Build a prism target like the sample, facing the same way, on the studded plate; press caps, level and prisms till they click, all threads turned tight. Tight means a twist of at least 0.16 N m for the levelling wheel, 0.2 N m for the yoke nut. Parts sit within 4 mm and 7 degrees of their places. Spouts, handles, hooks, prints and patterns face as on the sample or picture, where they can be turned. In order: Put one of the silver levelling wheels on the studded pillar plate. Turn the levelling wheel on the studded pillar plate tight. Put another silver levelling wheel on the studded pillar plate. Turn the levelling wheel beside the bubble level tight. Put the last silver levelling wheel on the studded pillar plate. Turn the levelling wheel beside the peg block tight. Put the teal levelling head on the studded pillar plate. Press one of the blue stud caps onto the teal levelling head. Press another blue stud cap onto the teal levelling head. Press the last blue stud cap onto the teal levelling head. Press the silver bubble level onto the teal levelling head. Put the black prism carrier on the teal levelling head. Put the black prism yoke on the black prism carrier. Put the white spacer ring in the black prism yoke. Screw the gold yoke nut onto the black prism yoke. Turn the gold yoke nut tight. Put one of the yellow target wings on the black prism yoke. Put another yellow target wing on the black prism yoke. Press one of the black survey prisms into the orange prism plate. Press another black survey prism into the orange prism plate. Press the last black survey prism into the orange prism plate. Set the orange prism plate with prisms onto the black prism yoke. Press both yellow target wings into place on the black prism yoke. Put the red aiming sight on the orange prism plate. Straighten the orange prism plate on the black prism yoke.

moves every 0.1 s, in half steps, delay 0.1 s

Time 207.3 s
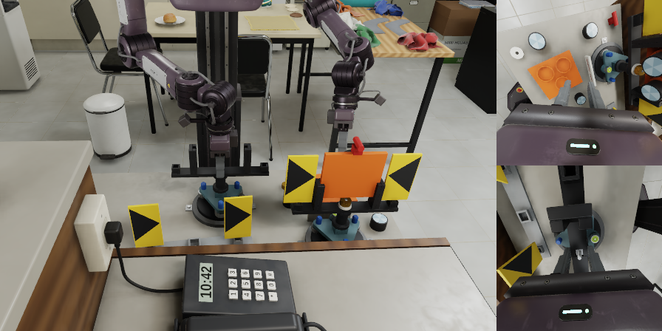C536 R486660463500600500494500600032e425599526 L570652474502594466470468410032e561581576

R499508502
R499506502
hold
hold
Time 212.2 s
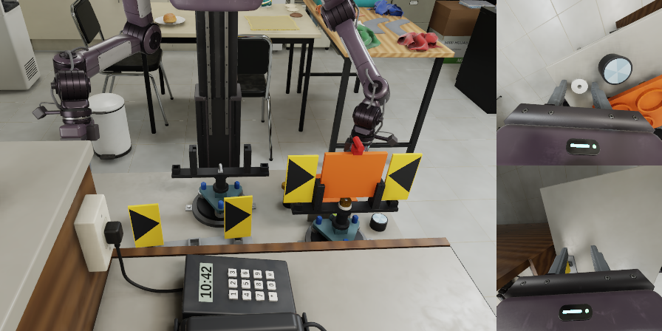C536 R402652446502594466495534594044e425596546 L592692503500600500456500410047e574581567

hold
L498498500500500500460
L498498500500500500460
L499498502500500500460
hold
L500500502500500500467
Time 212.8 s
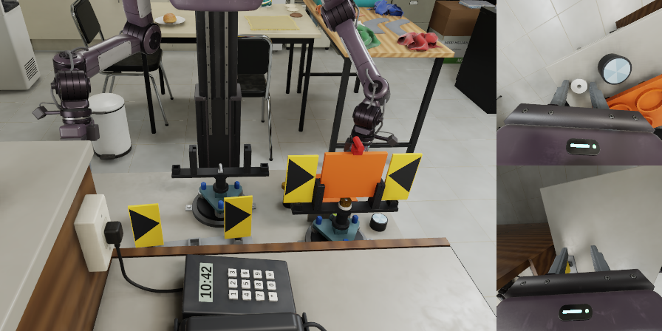C536 R402652446502594466495534594044e425596546 L592692503500600500456500410033e574581566

hold
L494486499500502500500e493500506
L485464496500504500500
L467444490500506500500
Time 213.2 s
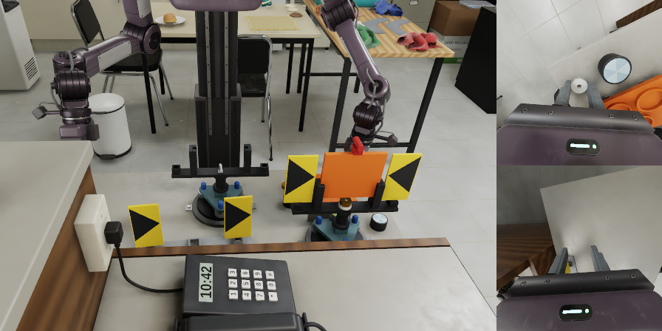C536 R402652446502594466495534594044e425596546 L592690503500600500455500411031e573581567

L446432480500508500500
L430428474500510500500
L423430469500510500500e478512503
L418434468500510500500e471522493
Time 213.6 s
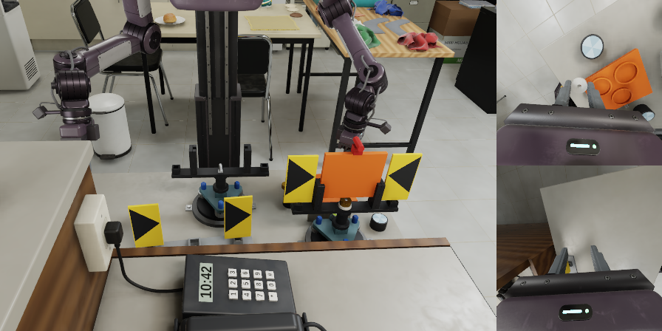C536 R402652446502594466495534594044e425596547 L581676499500600500450500414031e571579571

L416438467500512500500e471528480
L416444469500514502500e484528467
L419448470500514502500e512520450
L425452469500512500500e572498425
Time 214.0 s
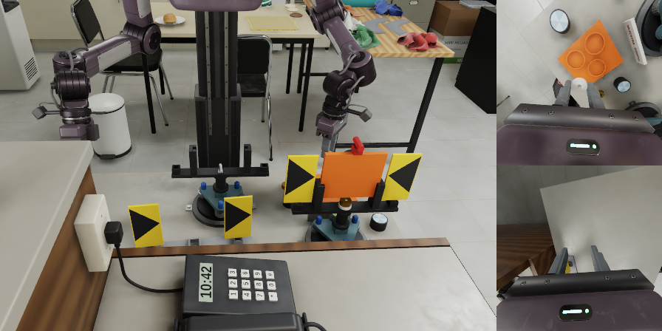C536 R402652446502594466495534594044e425596546 L562662491500600499442500419031e566585567

L431460471500510500500e619468399
L439468480500510502500e622450382
L443470485503510503500e593448374
R499498502 L446472488502508501500e562454376
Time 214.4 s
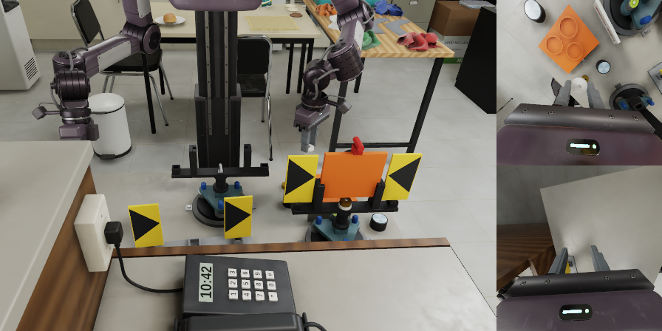C536 R402652446502594466495534594044e425596546 L547653484501600498435499424031e587580547

L450474488502506501500e539458379
L449474486502506501500e519460384
L449474484500508500500e503462386
L446474482500508500500e491464387
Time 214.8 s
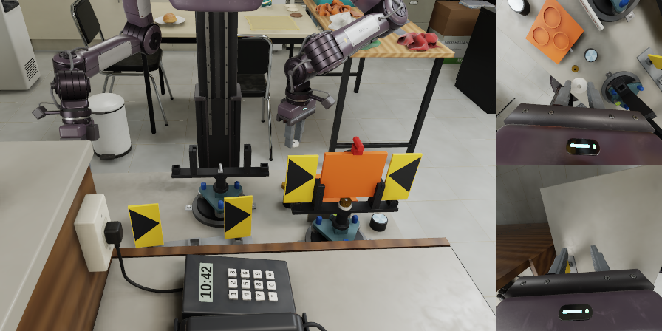C536 R402652446502594466495534594044e425596547 L535647481500600500431500428031e596570520

L444474481502508501500e477464390
L437474478502510500500e463466392
L422470474500510500500e443462384
L408468469500512500500e424456381
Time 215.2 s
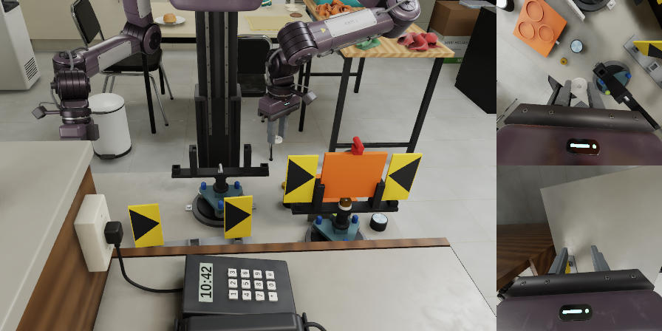C536 R402652446502594466495534594044e425596547 L522642476500600500426500433031e591563496

L401470466500512500500e407454389
L399478467500512500500e399454405
L399492467500512500500e395454423
R500498502498500500500 L409512471498510500500e399458442
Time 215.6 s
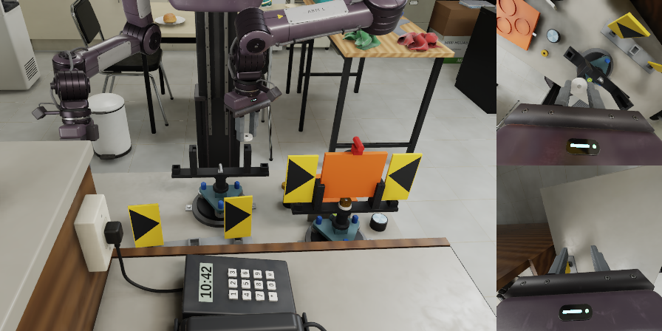C536 R402652446502594466495534594044e425596547 L501636468500600500420500440031e572553472

L438542482498506500500e424474465
L469560491500504502500e451490483
L491550496e479506497
L502530500499502502500e495512503
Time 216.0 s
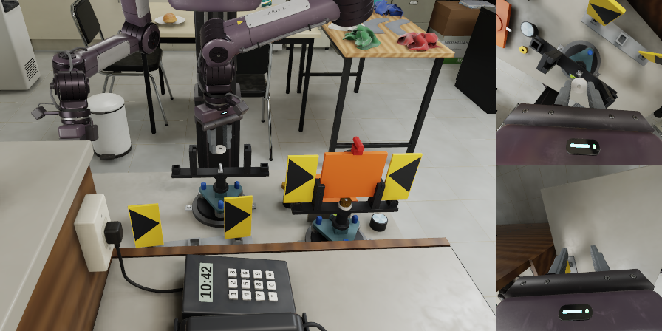C536 R402652446502594466495534594044e424596547 L486644463501600500417501444031e554547462

L505514503
hold
hold
hold
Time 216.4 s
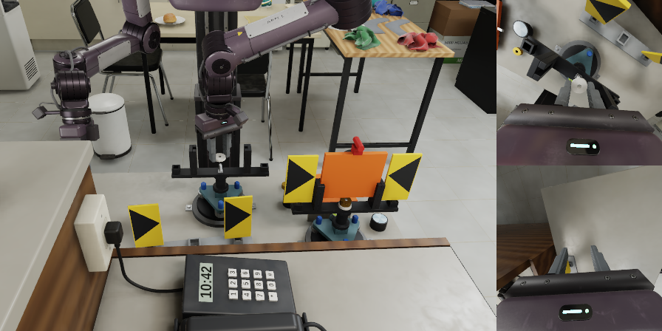C536 R402652446502594466495534594044e424596547 L486648463500600500416500445031e553548463

hold
hold
L505498503
hold
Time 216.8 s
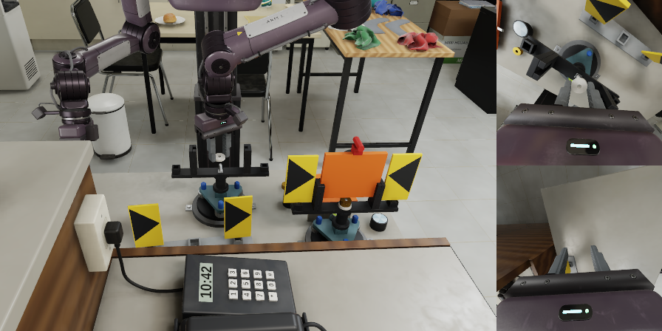C536 R402652446502594466495534594044e424596547 L486648463500600500416500445031e553548463

hold
L502498501
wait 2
L503506503
L503514503
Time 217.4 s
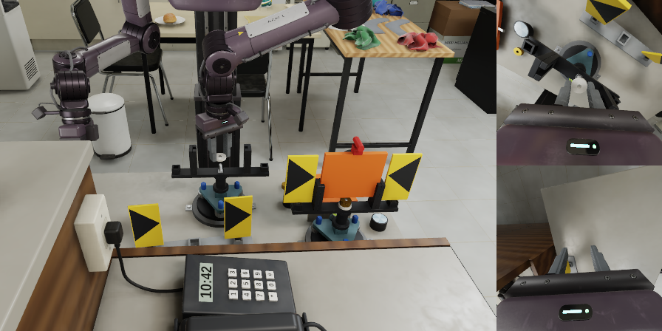C536 R402652446502594466495535594044e424596547 L487648463500600500416500445031e554548463

L503518503
L502520501
L502518501
L502514501
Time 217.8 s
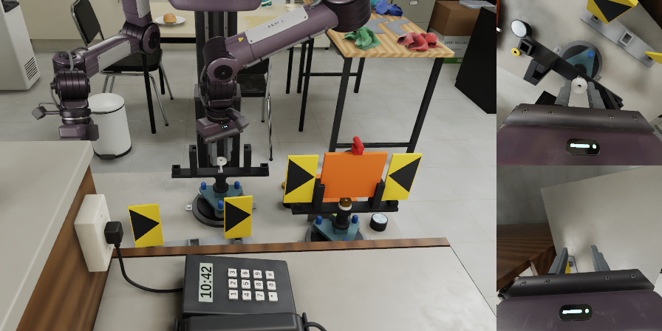C536 R402652446502594466495534594044e424596547 L487652463500600500416500445031e553550464

L502508501
hold
hold
L500500502
L500510502
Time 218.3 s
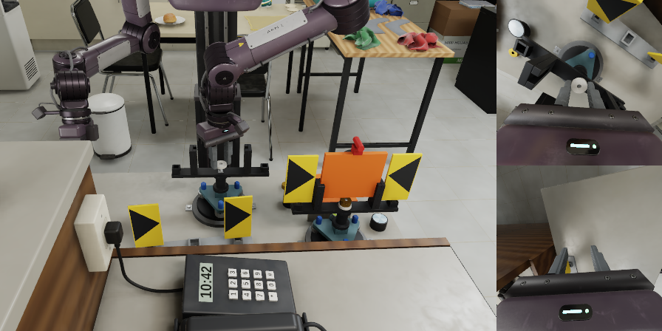C536 R402652446502594466495535594044e424596547 L487654463500600500416500445031e553551464

L502520501
L502520501
L503514503
L501508504
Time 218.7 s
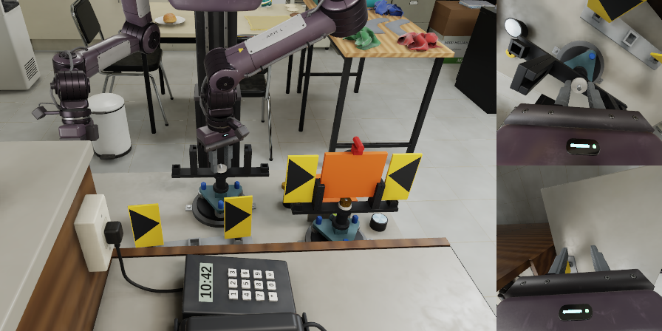C536 R402652446502594466495534594044e424596547 L487658463500600500416500445031e552553464

hold
L502500501
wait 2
L502504501
L502506501
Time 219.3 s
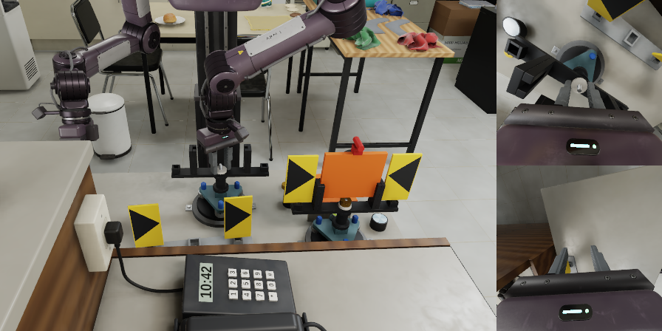C536 R402652446502594466495534594044e424596547 L487659463500600500416500445031e552553465

hold
hold
L502506501500500500512
hold
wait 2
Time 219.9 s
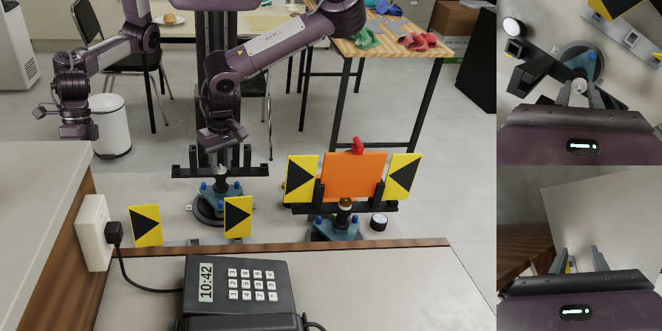C536 R402652446502594466495535594044e424596547 L487659463500600500416500445031e552554465

hold
hold
hold
hold
L503482503
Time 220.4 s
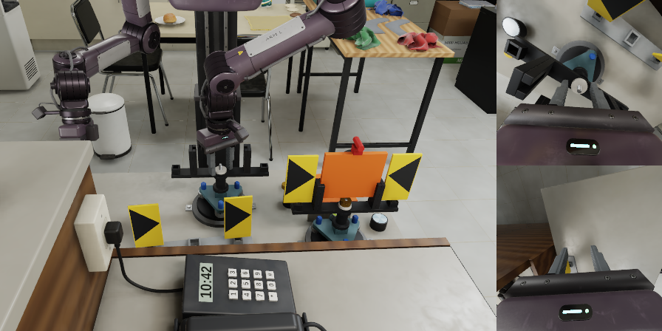C536 R402652446502594466495535594044e424596547 L487659463500600500416500445042e552554465

L503456503500498500500
L505426503500492500500
L514410509500480500500e529456491
L541420523500460500500e551458500
